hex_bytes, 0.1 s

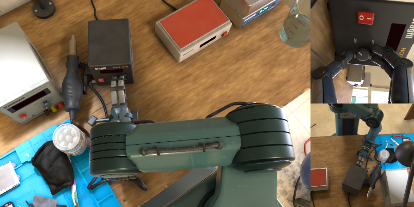R -89 754 311, -8 6 100, -12 -99 5, 29, tips 0 -22 122, 10 21 123, -10 21 123. Camera 808, 1 95 32, 100 -1 0

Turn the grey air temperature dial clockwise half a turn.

7F6808803800800800B96800800800800800800800800800
